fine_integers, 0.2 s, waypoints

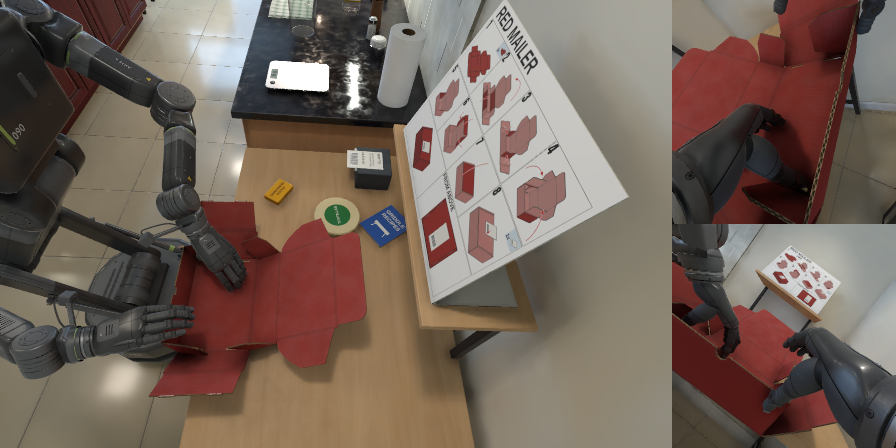R 392 -351 902, 67 21 -71, 68 23 70, 91, tips 15 -6 125, 21 99 126, 4 100 125, -12 99 122, -28 100 105. L 438 -191 815, 1 -1 -100, -74 68 -1, 94, tips 16 7 124, 21 -98 126, 4 -105 124, -13 -101 122, -28 -100 104. Base. Camera 686 -585 1647, 6 56 -82, 100 1 7
39197,-35094,90220,14956,20699,8421,9071,1495,-594,12465,2094,9915,12581,423,10039,12527,-1230,9870,12153,-2775,9968,10478,43835,-19063,81525,-12622,28706,-183,9361,1594,701,12440,2090,-9824,12619,353,-10496,12411,-1261,-10139,12171,-2791,-10019,10403,0,0,0

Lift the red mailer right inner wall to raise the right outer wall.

39354,-35391,92393,14432,21975,8044,8891,1479,-839,12477,2095,9551,12583,423,9539,12527,-1230,9370,12153,-2775,9468,10678,43668,-18590,80004,-12713,28757,253,7910,1540,-259,12618,2100,-9560,12686,372,-10082,12580,-1266,-10077,12174,-2785,-10088,10435,-5,1,4
